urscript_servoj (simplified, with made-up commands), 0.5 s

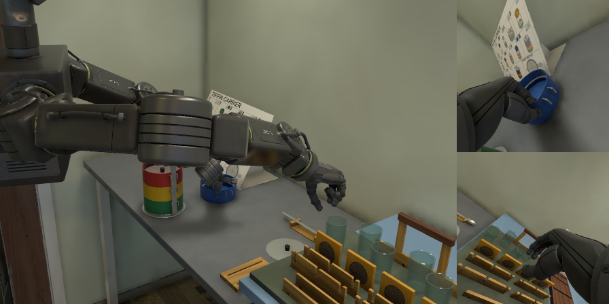R joints 109 50 -125 100 51 -34 65, 624 -219 341, 20 4 -98, 96 21 21, 19, tips 13 24 105, 20 55 106, 6 55 106, -8 33 56, -18 33 50. L joints 63 33 -119 51 37 -61 132, 560 441 43, 8 22 -97, -34 -91 -24, 0, tips 13 -31 105, 18 -41 105, 3 -41 104, -11 -43 103, -24 -53 92. Torso joints 885. Base. Camera 192 -1036 820, 24 89 -38, 97 -26 2
right: servoj([1.8982, 0.8696, -2.1802, 1.7427, 0.8961, -0.5849, 1.1346])
right: rq_move(196)
right: set_thumb([0.013, 0.024, 0.105])
right: set_index([0.020, 0.055, 0.106])
right: set_middle([0.006, 0.055, 0.106])
right: set_ring([-0.008, 0.033, 0.056])
right: set_little([-0.018, 0.033, 0.050])
left: servoj([1.0914, 0.5817, -2.0798, 0.8950, 0.6507, -1.0729, 2.2967])
left: rq_move(255)
left: set_thumb([0.013, -0.031, 0.105])
left: set_index([0.018, -0.041, 0.105])
left: set_middle([0.003, -0.041, 0.104])
left: set_ring([-0.011, -0.043, 0.103])
left: set_little([-0.024, -0.053, 0.092])
set_torso([0.885])
set_base([0.000, 0.000, 0.0000])

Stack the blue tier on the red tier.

right: servoj([1.8989, 0.8718, -2.1800, 1.7457, 0.8942, -0.5859, 1.1356])
right: rq_move(197)
left: servoj([1.2215, 0.7053, -2.0757, 1.2031, 0.6085, -1.2244, 2.3017])
left: set_thumb([0.018, -0.067, 0.083])
left: set_index([0.015, -0.021, 0.094])
left: set_middle([0.004, -0.032, 0.099])
left: set_ring([-0.010, -0.038, 0.100])
left: set_little([-0.023, -0.051, 0.091])
set_base([0.000, 0.000, 0.0004])
